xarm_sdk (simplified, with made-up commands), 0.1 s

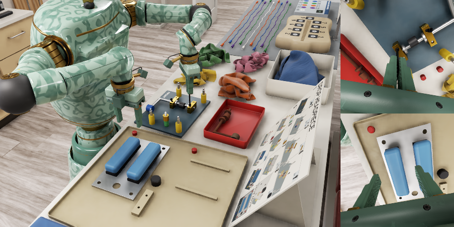R 372 -223 141, 0 1 -100, 100 0 0, 64. L 460 61 114, 0 0 -100, -64 77 0, 4. Base. Camera 881 -894 737, -39 72 -57, 90 44 -6
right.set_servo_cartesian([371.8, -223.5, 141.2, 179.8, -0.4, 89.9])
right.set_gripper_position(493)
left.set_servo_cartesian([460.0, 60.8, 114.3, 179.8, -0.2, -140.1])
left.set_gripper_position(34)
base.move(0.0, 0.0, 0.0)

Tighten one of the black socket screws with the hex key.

right.set_servo_cartesian([371.7, -223.4, 141.3, 179.8, -0.4, 89.9])
left.set_servo_cartesian([459.0, 61.7, 113.8, 179.6, -0.4, -169.6])
left.set_gripper_position(1)
base.move(0.0, 0.2, 0.0)
